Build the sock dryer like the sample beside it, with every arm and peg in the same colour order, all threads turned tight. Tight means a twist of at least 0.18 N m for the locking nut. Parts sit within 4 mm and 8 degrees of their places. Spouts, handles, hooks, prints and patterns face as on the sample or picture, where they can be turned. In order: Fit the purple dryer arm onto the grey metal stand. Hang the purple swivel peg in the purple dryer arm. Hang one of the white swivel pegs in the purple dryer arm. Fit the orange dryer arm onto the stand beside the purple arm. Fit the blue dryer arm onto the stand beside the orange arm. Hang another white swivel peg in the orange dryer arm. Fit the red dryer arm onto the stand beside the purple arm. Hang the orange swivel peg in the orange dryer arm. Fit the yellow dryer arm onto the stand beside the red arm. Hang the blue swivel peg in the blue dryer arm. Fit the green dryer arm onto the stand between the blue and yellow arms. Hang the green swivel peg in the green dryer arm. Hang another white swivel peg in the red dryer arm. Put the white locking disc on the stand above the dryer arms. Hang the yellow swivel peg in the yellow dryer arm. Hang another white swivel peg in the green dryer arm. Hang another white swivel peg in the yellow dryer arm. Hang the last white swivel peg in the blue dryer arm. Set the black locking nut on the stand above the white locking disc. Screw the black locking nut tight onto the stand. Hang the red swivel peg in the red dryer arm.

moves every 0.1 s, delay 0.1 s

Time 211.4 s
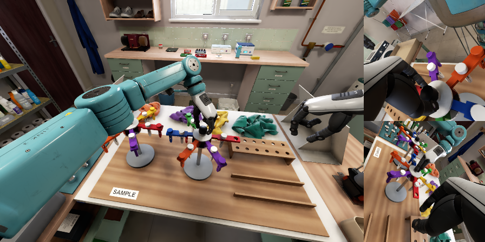C541 R581562312500600500424500565009t515529624i515564625m506543574e634536239 L521586342500600500431500572020t516477624i515429625m507455563e459542311 E508541

Lm500502507
Li500499500m500501507
L500500500500492500500m500500506e486499503
L500500500500480500500
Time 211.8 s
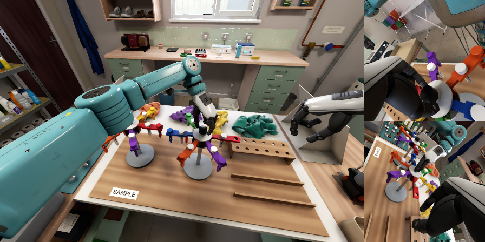C541 R581562312500600500424500565009t515529624i515564625m506543574e634536239 L521586342500600500430500571022t516479624i515428625m507457571e459542311 E508541

L499500500500467500500
L499501500500455499500e445499504
L500500500500450499500m499500501
L500499499500452499500
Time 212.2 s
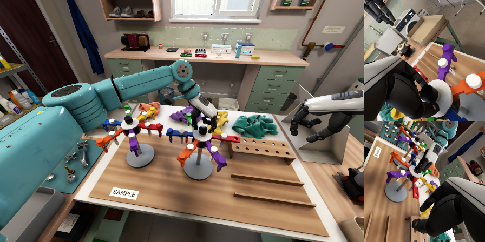C541 R581562312500600500424500565009t515529624i515564625m506543574e634536239 L521587342499600500403499525022t515479624i515427625m507457573e442542313 E508541

L500499499500454499500
L500500500500456499500
L500500500499458499500
L501500499499456499500e505501501
